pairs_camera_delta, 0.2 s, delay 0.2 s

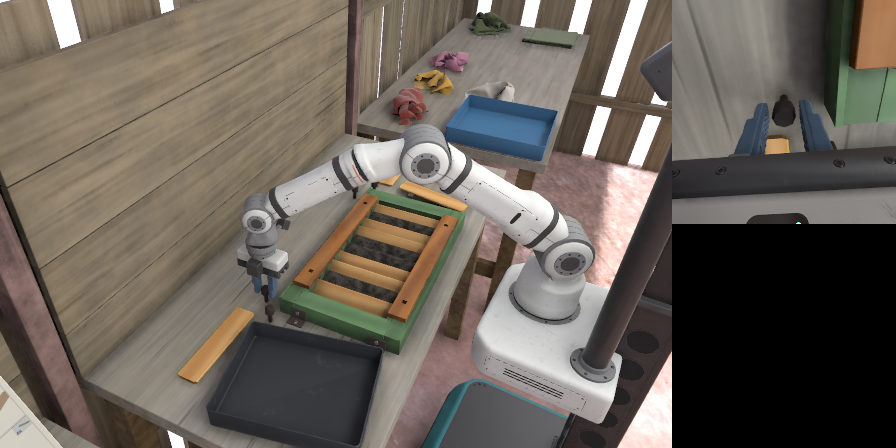R -170 158 1301, -1 81 59, 90 26 -34, 30. Base. Camera 1733, 2 -81 -58

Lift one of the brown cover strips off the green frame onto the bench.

position x=+2 y=-29 z=-19 grip=+11
